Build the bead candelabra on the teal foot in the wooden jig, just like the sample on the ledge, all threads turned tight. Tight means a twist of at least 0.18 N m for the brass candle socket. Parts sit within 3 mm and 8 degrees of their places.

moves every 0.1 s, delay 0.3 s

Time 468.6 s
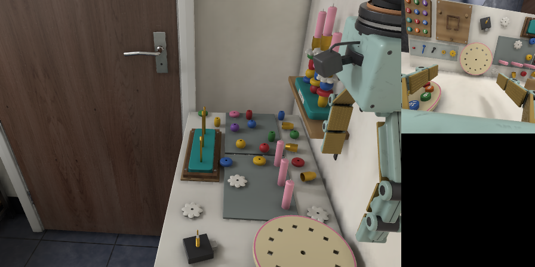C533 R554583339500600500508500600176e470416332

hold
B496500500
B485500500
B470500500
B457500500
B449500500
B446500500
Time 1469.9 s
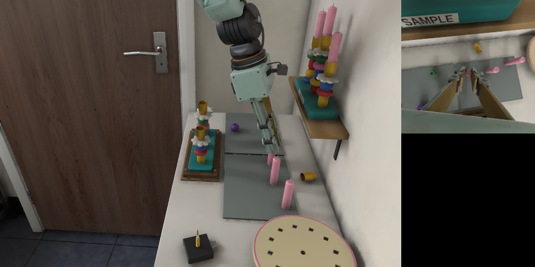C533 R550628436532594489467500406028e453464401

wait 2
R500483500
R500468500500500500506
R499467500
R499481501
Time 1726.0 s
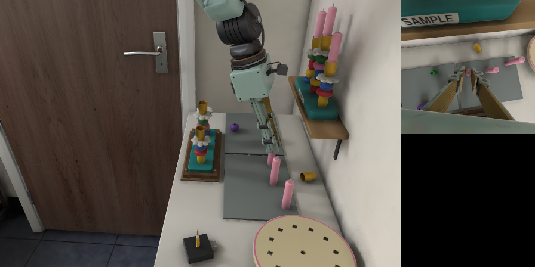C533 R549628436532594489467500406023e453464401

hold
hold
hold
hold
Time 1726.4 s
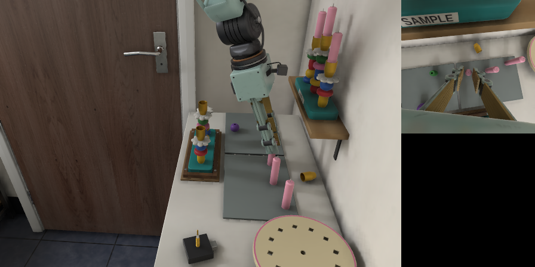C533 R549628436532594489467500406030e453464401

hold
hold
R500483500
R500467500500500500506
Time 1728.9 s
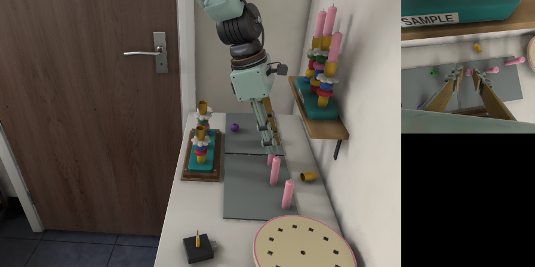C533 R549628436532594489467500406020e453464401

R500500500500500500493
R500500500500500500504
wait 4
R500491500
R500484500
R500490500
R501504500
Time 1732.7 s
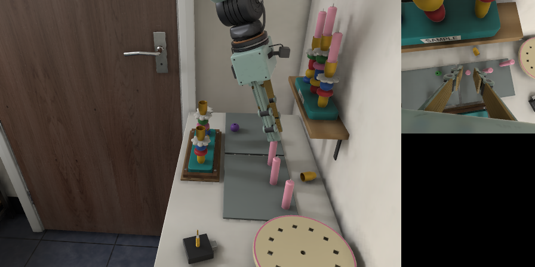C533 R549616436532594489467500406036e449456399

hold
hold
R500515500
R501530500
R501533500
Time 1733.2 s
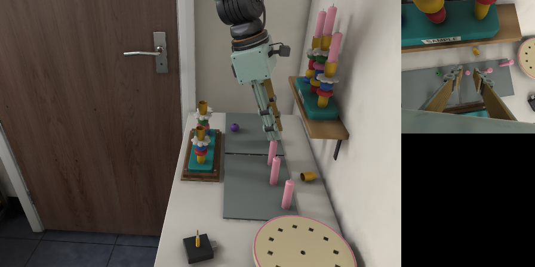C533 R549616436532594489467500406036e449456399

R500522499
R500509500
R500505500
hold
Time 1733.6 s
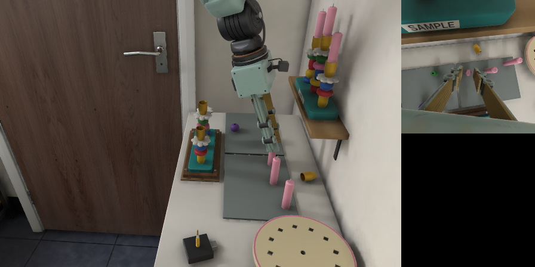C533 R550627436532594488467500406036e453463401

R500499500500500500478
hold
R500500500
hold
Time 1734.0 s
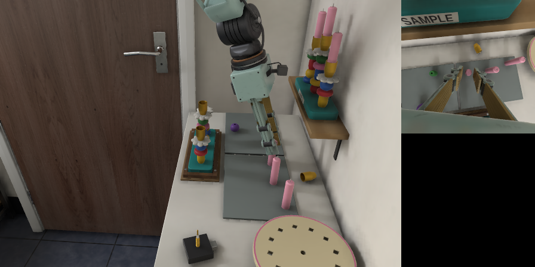C533 R550628436532594489467500406036e453464401

hold
hold
hold
R500500500500500500493
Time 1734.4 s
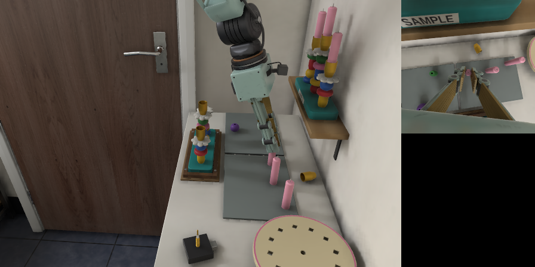C533 R550628436532594489467500406018e453464401

R500500500500500500504
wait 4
R500491500
R500484500
R499490500
R500504500
R500512500
R500510500
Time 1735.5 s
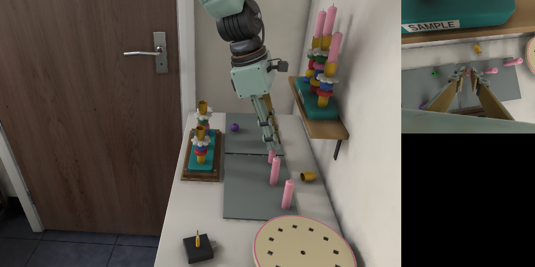C533 R549624436532594489467500406018e451461400

R500506500
hold
hold
hold
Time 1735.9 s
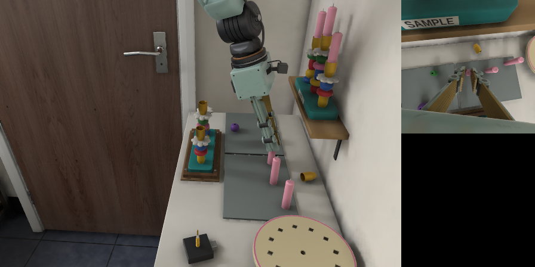C533 R550628436532594489467500406018e453464401

R500501500500500500511
hold
R500500500
hold
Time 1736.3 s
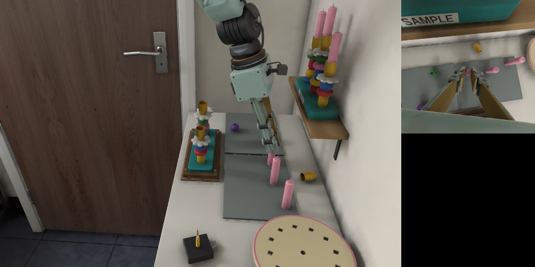C533 R550628436532594489467500406018e453464401

hold
hold
hold
hold
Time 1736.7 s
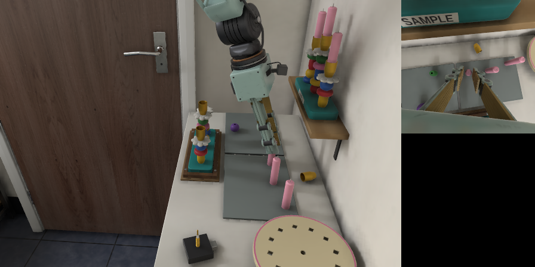C533 R550628436532594489467500406030e453464401

hold
hold
hold
R500483500
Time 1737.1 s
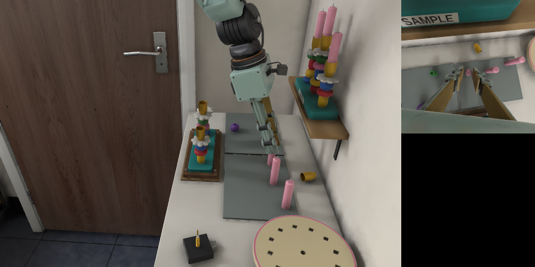C533 R550628436532594489467500406030e453464401

R500468500500500500506
R499467500
R500481501
R500493500
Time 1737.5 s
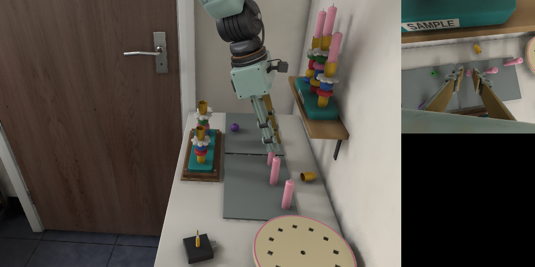C533 R549621436533594489467500406030e450459400

hold
hold
hold
hold
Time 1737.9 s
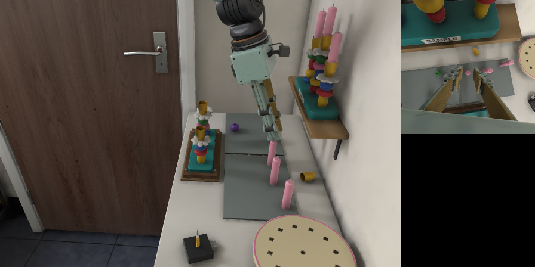C533 R549616436532594489467500406036e449456399

hold
R500515500
R500530500
R501533500
R500522500
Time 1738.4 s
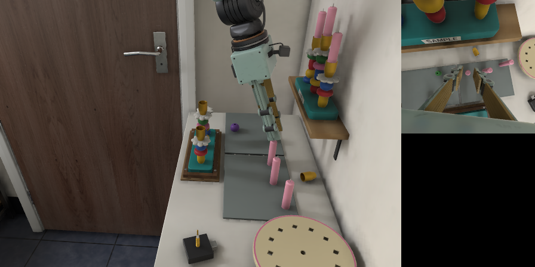C533 R549617436532594489467500406036e449458399

R500509500
hold
hold
R500500500500500500478
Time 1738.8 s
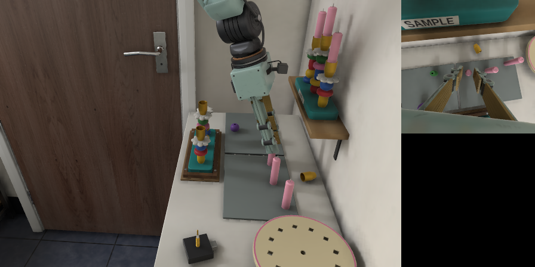C533 R550628436532594489467500406036e453464401

hold
hold
hold
hold
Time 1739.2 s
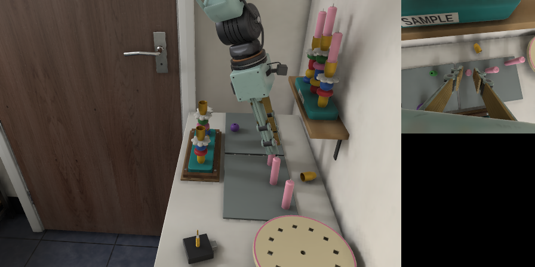C533 R550628436532594489467500406023e453464401

hold
R500500500500500500493
R500500500500500500504
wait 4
R500491500
R500484500
R499490500
R500504500
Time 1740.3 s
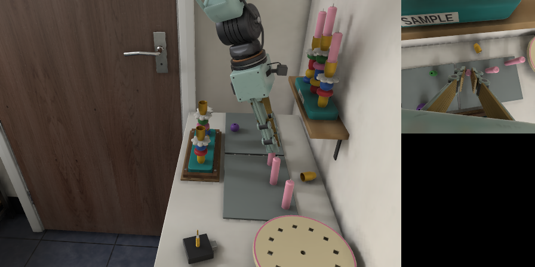C533 R550628436532594489467500406018e452463401

R501512500
R501510500
R500506501
hold
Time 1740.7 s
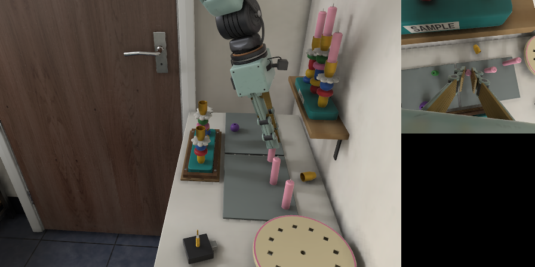C533 R550626436532594488467500406018e452463401

hold
hold
R500501500500500500511
hold
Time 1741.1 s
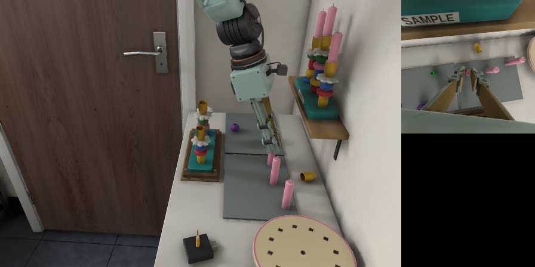C533 R549628436532594489467500406018e453464401

hold
hold
hold
hold
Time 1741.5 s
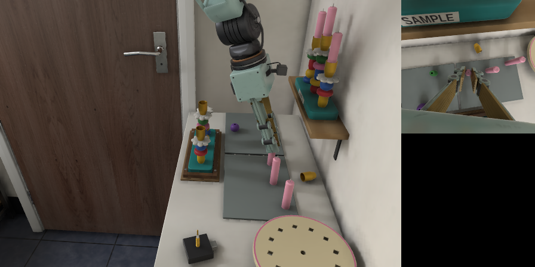C533 R550628436532594489467500406030e453464401

hold
hold
R500483500
R500467499500500500506
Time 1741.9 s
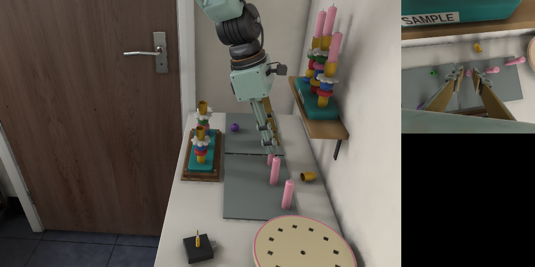C533 R549628436532594489467500406030e453464401

R499466499
R500480500
R500493500
hold
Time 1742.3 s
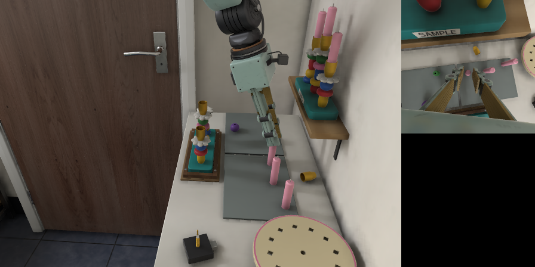C533 R549617436533594489467500406035e449457399

hold
hold
hold
hold
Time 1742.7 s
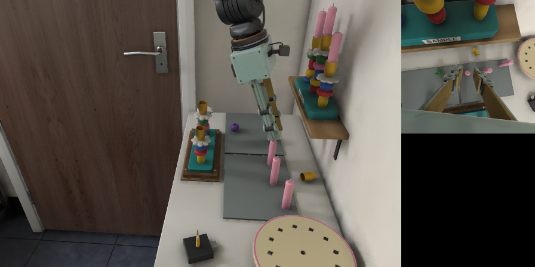C533 R549616436532594489467500406036e449456399

R501516500
R501530501
R501533501
R499522500
R499510500
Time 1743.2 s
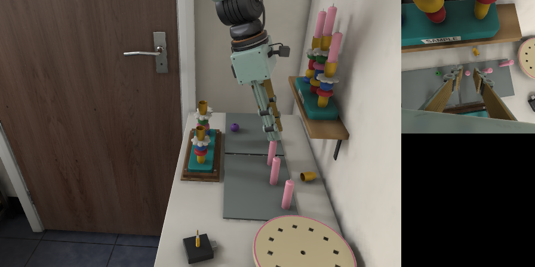C533 R549620436532594489467500406036e451460400

hold
hold
R500499500500500500478
hold
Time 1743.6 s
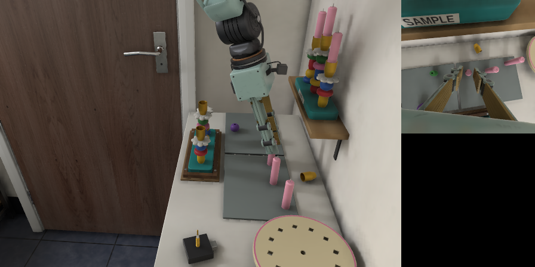C533 R549628436532594488467500406036e453464402

hold
hold
hold
hold
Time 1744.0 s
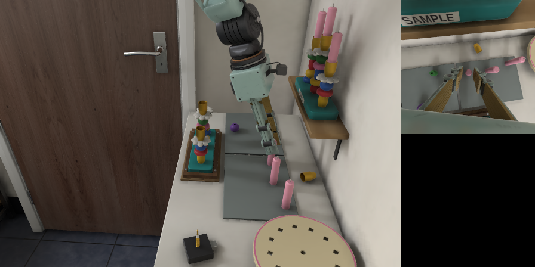C533 R549628436532594488467500406031e453464402

hold
R500500500500500500493
R500500500500500500504
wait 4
R500491500
R500484500
R500490499
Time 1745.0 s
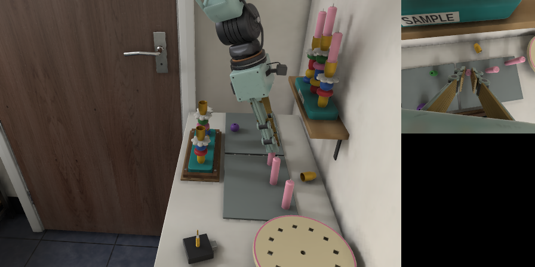C533 R549628436532594488467500406018e453464401

R501504500
R501512500
R500510500
R500506500
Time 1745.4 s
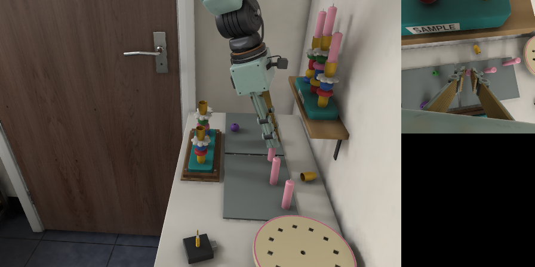C533 R550625436532594489467500406018e452462401

hold
hold
hold
R500501500500500500511
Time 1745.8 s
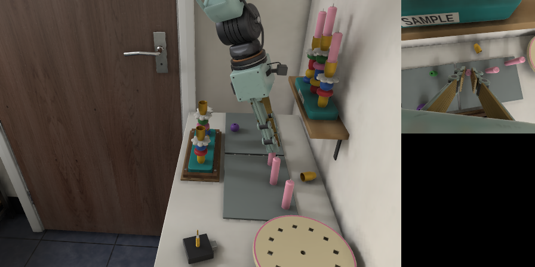C533 R550628436533594488467500406018e453464401

hold
R500500500
hold
hold
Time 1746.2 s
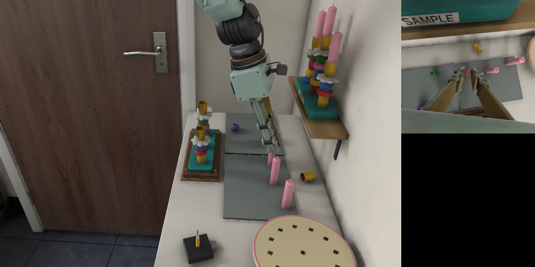C533 R550628436533594489467500406030e453464401

hold
hold
hold
hold
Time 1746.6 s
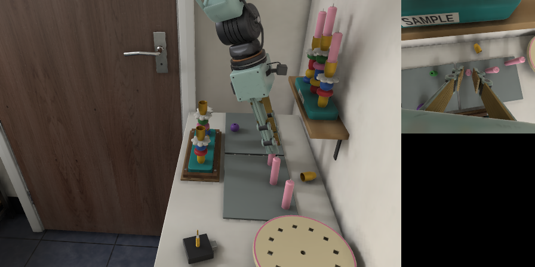C533 R550628436533594489467500406030e453464401

hold
hold
hold
hold
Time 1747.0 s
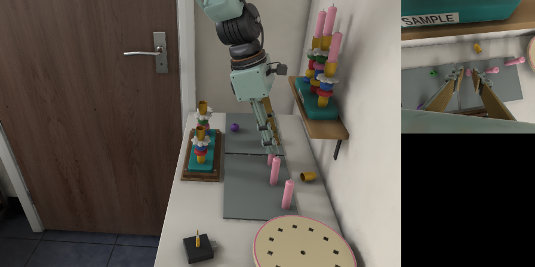C533 R550628436533594489467500406030e453464401

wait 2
R500483500
R500468500500500501506
R499467500
R500480500
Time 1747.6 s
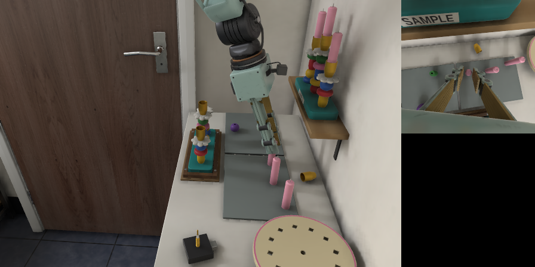C533 R550626436533594488467500406030e452462401

R500493500
hold
hold
R500500500
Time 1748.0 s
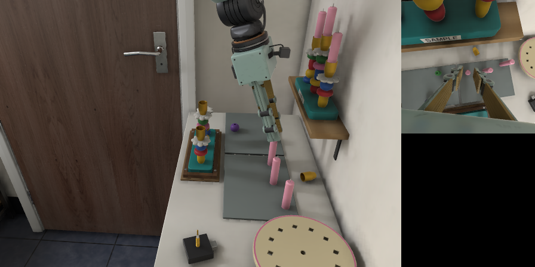C533 R549616436532594489467500406036e449457399

hold
hold
hold
R500515500
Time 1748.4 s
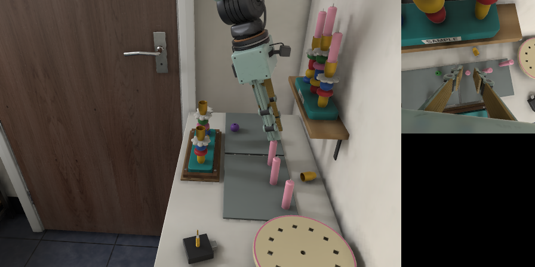C533 R549616436532594489467500406036e449457399

R500530499
R501533499
R500522499
R500510500501500499500
hold
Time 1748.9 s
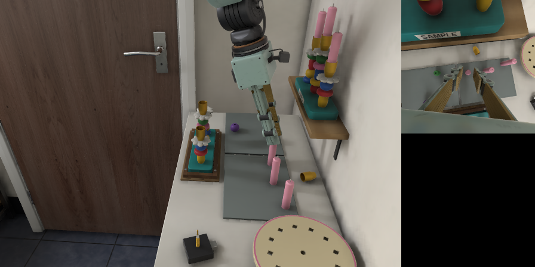C533 R549624436531594488467499406036e452462401

hold
R500499500500500500478
hold
hold
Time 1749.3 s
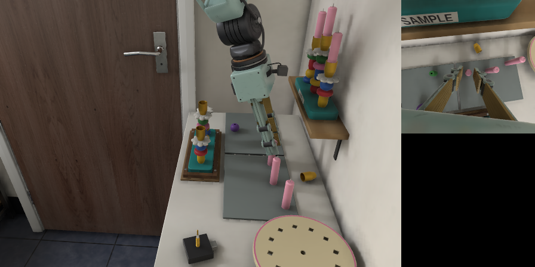C533 R550628436532594489467500406036e453464401

hold
hold
hold
hold
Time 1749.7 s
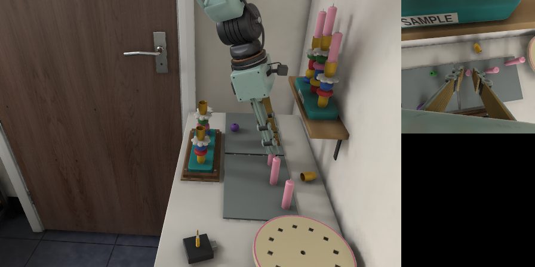C533 R550628436532594489467500406019e453464401

R500500500500500500493
R500500500500500500504
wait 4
R500491500
R500484500
R499490500
R500504501
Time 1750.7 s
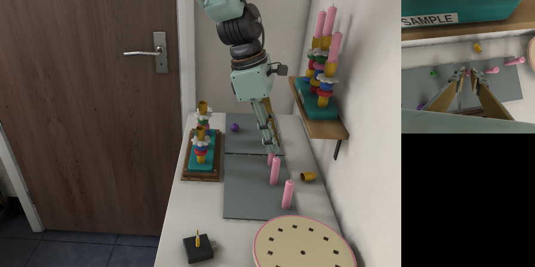C533 R550626436533594489467500406018e452463401

R501512501
R500510500
R500506500
hold
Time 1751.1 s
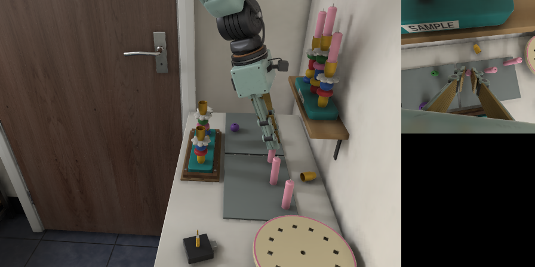C533 R550626436532594489467500406018e452463401

hold
hold
R500501500500500500511
hold
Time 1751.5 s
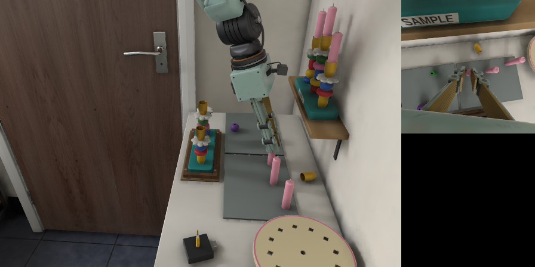C533 R550628436532594489467500406018e453464401

R500500500
hold
hold
hold
hold
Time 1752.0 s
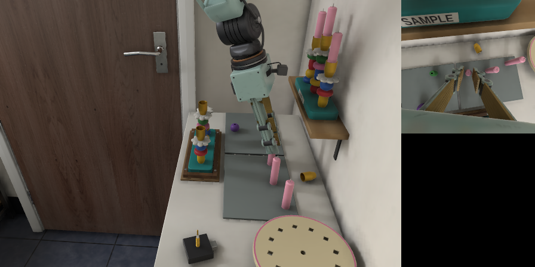C533 R550628436532594489467500406030e453464401

hold
R500483500
R500468500500500500506
R499467500
R500481500
R500493500
hold
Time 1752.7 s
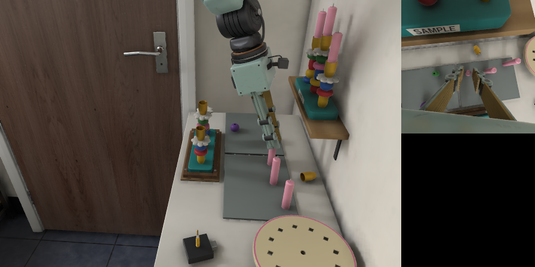C533 R549618436533594489467501406030e449457399

hold
R500500500
hold
hold
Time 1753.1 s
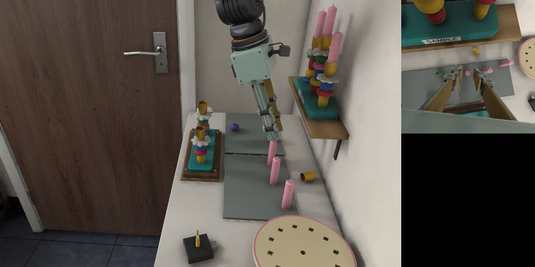C533 R549616436532594489467500406036e449456399

hold
R500516500
R500530500
R501533500
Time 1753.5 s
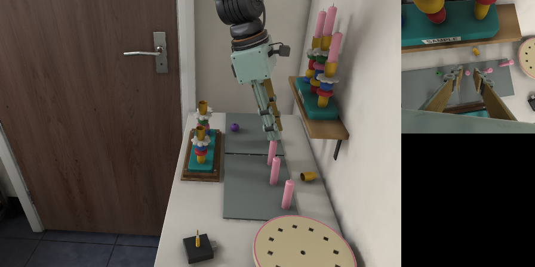C533 R549616436532594489467500406036e449456399

R500522500
R500510500
hold
hold
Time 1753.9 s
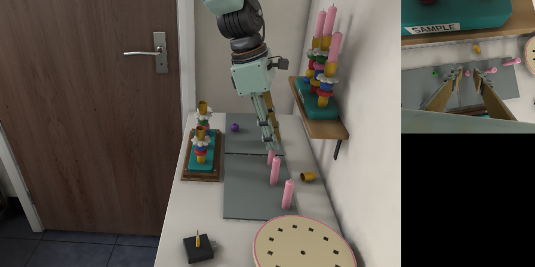C533 R550626436532594488467500406036e453463401

R500500500500500500478
hold
hold
hold
